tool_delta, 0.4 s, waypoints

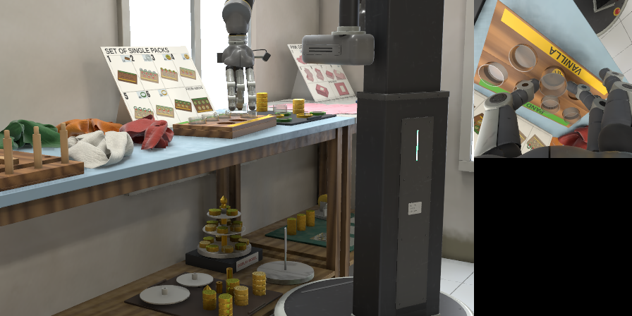R 3 183 2095, 0 100 0, 11 0 -99, 49, tips 0 -37 176, 30 94 176, 0 35 178, -30 94 176. Base. Camera 277, 0 17 99, 100 1 0

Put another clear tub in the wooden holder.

R498504505500499498485t500511497i500500500m500485496r500500500 B500500500
